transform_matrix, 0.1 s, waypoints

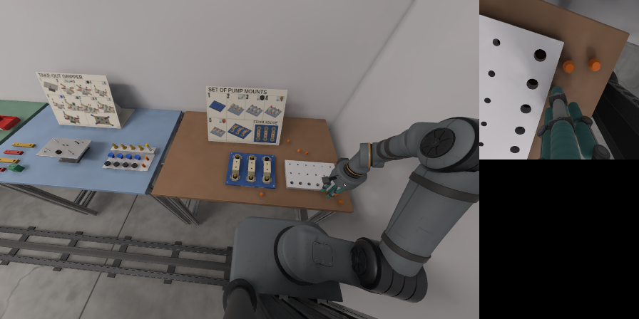R 334 -208 888, 0 0 -100, -50 -86 0, 23. Base. Head 5 56. Camera 11 175 1588, 56 5 -83, 9 -100 0
matrix: 0.865 -0.502 0.002 0.334 -0.502 -0.865 0.000 -0.208 0.002 -0.001 -1.000 0.888; gripper: 0.023
base: 0.000 0.000 0.000
head: 0.086 0.977

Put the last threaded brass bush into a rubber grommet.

matrix: 0.866 -0.500 0.003 0.334 -0.500 -0.866 -0.005 -0.208 0.005 0.003 -1.000 0.880
head: 0.076 0.977
